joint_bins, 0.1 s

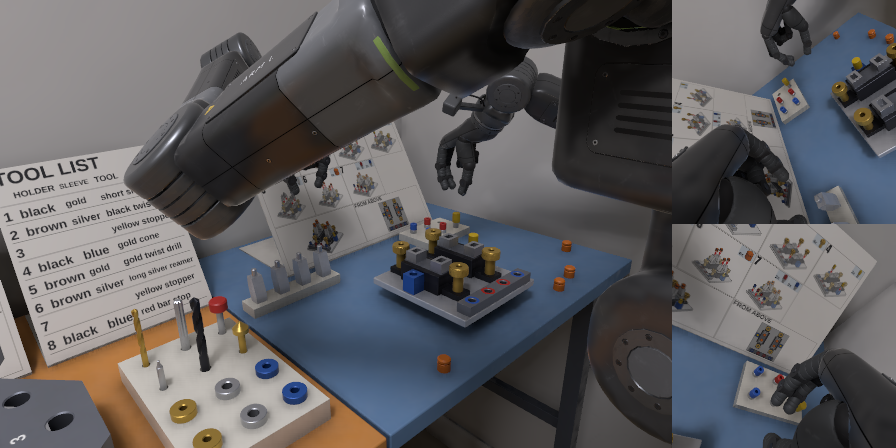R joints 33 26 -38 106 16 -87 44, 506 -151 153, 3 1 -100, 100 -6 3, 25, tips 15 27 124, 24 67 126, 6 67 125, -10 40 66, -21 39 60. L joints 54 29 -41 77 78 -81 -45, 536 144 201, 0 0 -100, -26 96 0, 21, tips 15 -22 124, 15 -72 125, 6 -43 74, -10 -40 66, -21 -39 59. Torso joints 395. Base. Camera -187 456 425, 84 -42 -36, -46 -88 -4

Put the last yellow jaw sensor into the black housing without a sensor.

134 131 130 109 144 146 106 65 128 128 128 128 128 128 128 128 128 128 128 128 128 128 128 128 128 128 128 128 128 128 55 128 128 128 128 128 128 128 128 128 128 128 128 128 128 128 128 128 128 128
